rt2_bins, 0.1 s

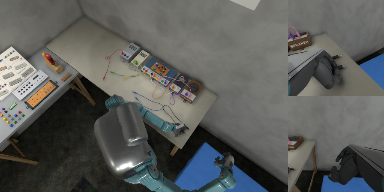R 521 -349 261, -1 50 -86, 100 2 0, 9, tips 17 30 107, 18 64 108, 6 43 74. L 466 -63 -2, 17 -47 -87, -94 -35 0, 1, tips 18 -34 106, 19 -57 107, 7 -43 70. Base. Camera 36 -300 1527, 17 41 -90, 89 -45 -3

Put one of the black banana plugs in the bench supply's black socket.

0 128 128 128 128 128 128 231 128 128 128 128 128 128 128 128 128 128 128 132 128 128 128 255 128 128 128 128 128 128 128 128 127 128 128 128
